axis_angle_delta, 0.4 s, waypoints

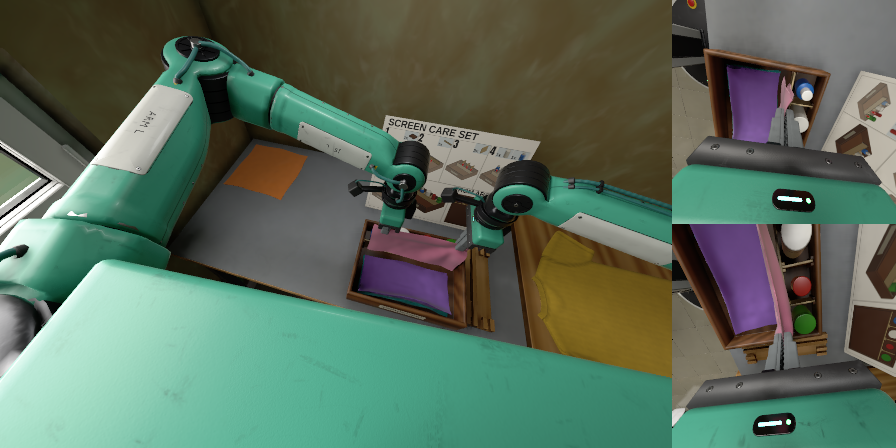R 434 -240 161, 0 1 -100, 100 -7 0, 2. L 445 -53 161, -1 0 -100, 100 -7 -1, 2. Base. Head 12 57. Camera 123 12 656, 53 11 -84, 20 -98 0

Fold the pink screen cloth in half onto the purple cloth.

right position: -0.8 0.0 -2.0; rotation: -1.00 0.00 -0.10 0.1; gripper: 0.1
left position: -0.8 0.1 -2.1; gripper: 0.1
base: 0.0 0.0 0.0
head: -0.1 0.0
